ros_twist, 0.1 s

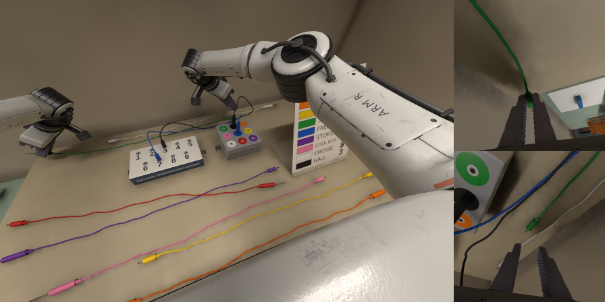R 687 -240 921, 26 -55 -80, 90 43 0, 31. L 677 448 896, 22 67 -71, -95 31 0, 12. Base. Camera 143 -26 1301, 61 -22 -76, -34 -94 0

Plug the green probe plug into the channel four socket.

right_twist: {linear: {x: 0.000, y: 0.034, z: -0.082}, angular: {x: -0.33, y: -0.16, z: 0.00}}
right_gripper: {position: 0.031}
left_twist: {linear: {x: 0.000, y: 0.000, z: 0.000}, angular: {x: 0.00, y: 0.00, z: 0.00}}
left_gripper: {position: 0.000}
cmd_vel: {linear: {x: 0.000, y: 0.000}, angular: {z: 0.00}}
